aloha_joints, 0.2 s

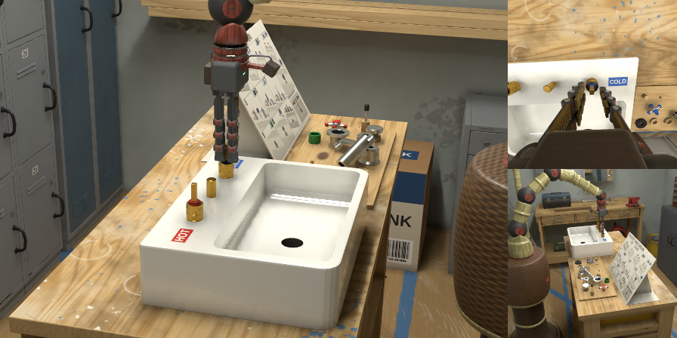R joints -43 24 21 78 0 56 19, 506 450 1035, 0 0 -100, 41 -91 1, 32. Torso joints 246. Base. Camera -470 1630 1606, 57 -73 -37, -79 -62 2
[-0.758, 0.417, 0.373, 1.363, -0.006, 0.982, 0.338, 0.24, 0.246, 0.000, 0.000, 0.000]

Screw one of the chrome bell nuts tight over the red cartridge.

[-0.756, 0.398, 0.357, 1.361, -0.006, 1.018, 0.335, 0.24, 0.246, 0.000, 0.000, 0.000]
